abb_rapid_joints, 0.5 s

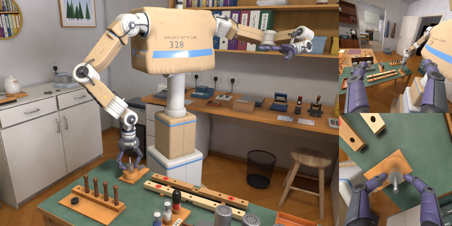R joints -1 48 -39 93 -51 -44 -172, 193 -365 64, 0 -1 -100, -11 -99 0, 37, tips 0 -27 146, 0 27 146. L joints 53 64 -37 76 -84 65 122, 373 294 557, 2 -100 -7, -97 -3 22, 126, tips 0 75 146, 0 -74 147. Torso joints 716. Base. Camera 1134 -741 666, -80 50 -33, 52 85 1
T_ROB_R: MoveAbsJ [-1.3,47.5,-38.7,92.6,-50.9,-44.4,-172.2], vmax, fine, tool0;
T_ROB_R: g_MoveTo 37.0;
T_ROB_R: Set_thumb [0.0,-26.9,145.8];
T_ROB_R: Set_index [0.0,26.7,145.9];
T_ROB_L: MoveAbsJ [52.8,63.9,-37.3,76.1,-83.6,65.3,122.2], vmax, fine, tool0;
T_ROB_L: g_MoveTo 126.1;
T_ROB_L: Set_thumb [0.0,74.6,146.0];
T_ROB_L: Set_index [0.0,-74.1,146.5];
Set_torso [715.7];
Set_base [0.0,0.0,0.0];

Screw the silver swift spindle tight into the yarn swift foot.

T_ROB_R: MoveAbsJ [1.2,48.5,-41.6,92.4,-51.2,-43.3,-169.3], vmax, fine, tool0;
T_ROB_R: g_MoveTo 29.0;
T_ROB_R: Set_thumb [0.0,-22.9,145.8];
T_ROB_R: Set_index [0.0,22.7,145.9];
T_ROB_L: MoveAbsJ [52.9,63.9,-37.3,76.1,-83.6,65.3,122.2], vmax, fine, tool0;
Set_base [0.3,0.0,0.0];
